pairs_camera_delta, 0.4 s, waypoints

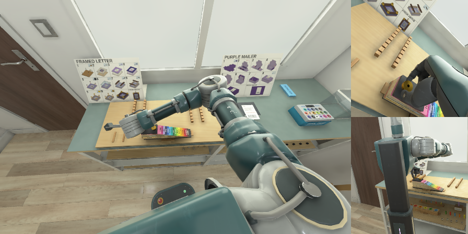R -178 57 644, 0 56 83, -6 -83 56, 11, tips 15 29 124, 15 64 125, 7 45 63, -10 43 56, -22 41 51. Base. Head -18 56. Camera 1467, 0 -56 -83

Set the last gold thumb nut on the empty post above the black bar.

position x=+0 y=+2 z=+3 rotation rx=+0.1 ry=+0.0 rz=+0.0 grip=-11 thumb thumb_x=+0 thumb_y=+0 thumb_z=-1 index index_x=+0 index_y=+0 index_z=-1 middle middle_x=+0 middle_y=+0 middle_z=+2 ring ring_x=+0 ring_y=-1 ring_z=+1 little little_x=+1 little_y=+0 little_z=+0 | base forward=+0 left=+0 turn_left=+0.0
